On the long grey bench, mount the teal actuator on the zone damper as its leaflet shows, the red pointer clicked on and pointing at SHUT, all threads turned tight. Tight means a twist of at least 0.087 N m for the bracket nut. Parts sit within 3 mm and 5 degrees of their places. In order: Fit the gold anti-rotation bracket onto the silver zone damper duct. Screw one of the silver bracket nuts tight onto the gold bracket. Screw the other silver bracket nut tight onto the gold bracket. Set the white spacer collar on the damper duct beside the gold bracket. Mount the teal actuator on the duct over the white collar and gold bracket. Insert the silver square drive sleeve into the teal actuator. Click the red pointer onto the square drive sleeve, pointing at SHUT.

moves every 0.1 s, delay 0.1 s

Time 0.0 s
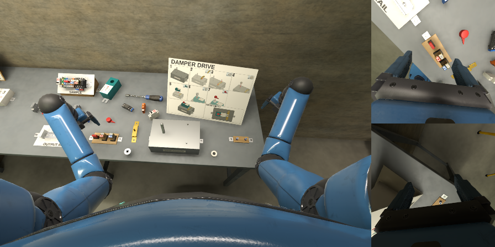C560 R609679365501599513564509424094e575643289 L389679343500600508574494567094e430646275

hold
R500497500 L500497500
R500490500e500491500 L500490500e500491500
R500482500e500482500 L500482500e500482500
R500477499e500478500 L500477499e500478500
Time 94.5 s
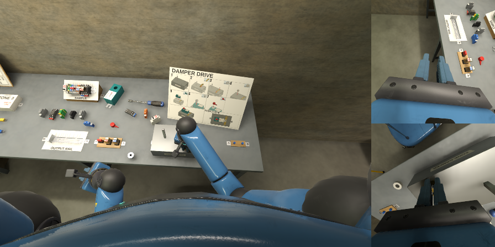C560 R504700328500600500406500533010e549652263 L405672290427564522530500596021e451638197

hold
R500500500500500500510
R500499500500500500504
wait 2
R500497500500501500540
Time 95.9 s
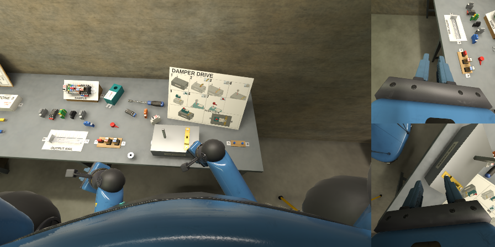C560 R513683312475593527434463566050e567651235 L404671290427564522530500596021e451638198

R521484471500531520500
R520490478498531519500
R519497486497531518500
R518502493496531517500
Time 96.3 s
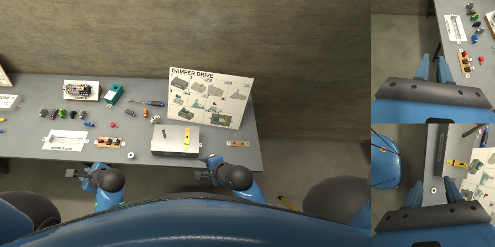C560 R523677301465584541484451586050e580639209 L405672290427564522530501596021e451638197

R517508499496531517500
R516514505496532517500
R514519512496531518500
R513523517497531518500
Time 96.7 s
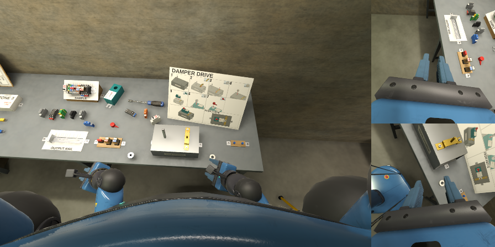C560 R530682301466578553538460583050e579631196 L405671290427564522530500596021e451638198

R513527523498531519500
R512531527499530519500
R513533529500529519500
R512533528500527519500
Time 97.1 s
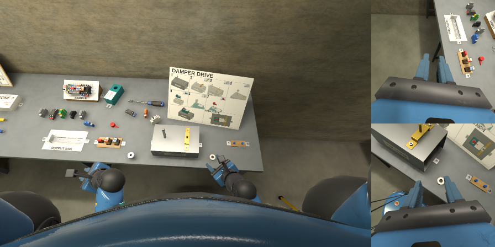C560 R535695312472570566581480556050e570633197 L405672290427564522530500595021e451638198

R510526523500521516500
R507518516500514511500
R504509507500507506500
R501503502
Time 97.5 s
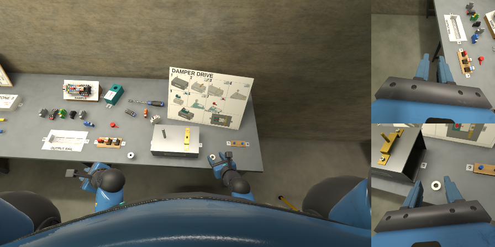C560 R539705321477564573595500531050e564639203 L405672290427564522530501596021e451638197

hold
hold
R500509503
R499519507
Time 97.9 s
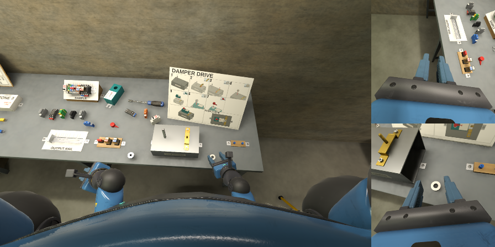C560 R539706321477564573595500530050e564639204 L405672290427564522530500596021e451638198

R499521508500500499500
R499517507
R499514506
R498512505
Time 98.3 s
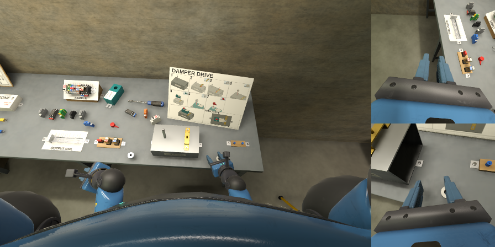C560 R539714324477564573595500530050e563642209 L405672290427564522530501595021e451638197

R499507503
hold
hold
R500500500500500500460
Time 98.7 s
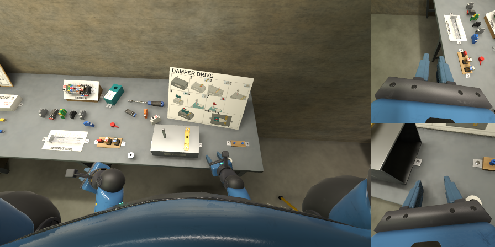C560 R538717325477564573595499530050e563643212 L405672290427564522530500596021e451638197

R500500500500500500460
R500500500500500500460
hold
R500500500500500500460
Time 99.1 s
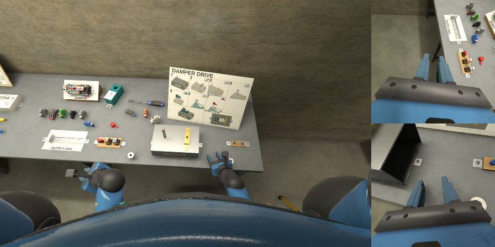C560 R538717325477564573595499530033e563643212 L405672290427564522530500596021e451638197

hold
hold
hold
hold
